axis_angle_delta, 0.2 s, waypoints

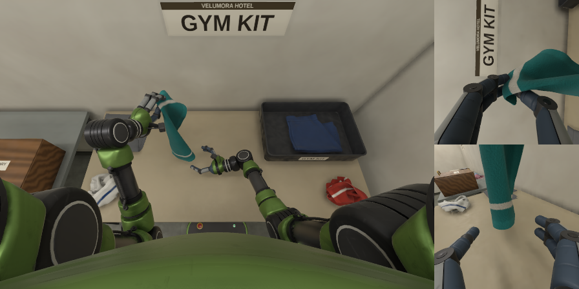R 438 90 166, 46 82 -33, 87 -49 0, 95, tips 0 -56 146, 12 56 147, -12 56 147. L 512 197 526, 93 -33 -17, -16 6 -98, 0, tips 0 9 144, 12 -4 146, -12 -5 147. Base. Head 0 64. Camera 94 0 1028, 44 0 -90, 0 -100 0

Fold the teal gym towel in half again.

right position: 0.9 2.5 -0.1; rotation: 0.27 -0.12 -0.96 3.7; gripper: 9.5; thumb: 0.0 0.0 0.0; index: 0.0 0.0 0.0; middle: 0.0 0.0 0.0
left position: 0.0 0.0 0.0; thumb: 0.0 -2.9 -1.9; index: 0.0 2.4 -1.4; middle: 0.0 2.6 -1.5
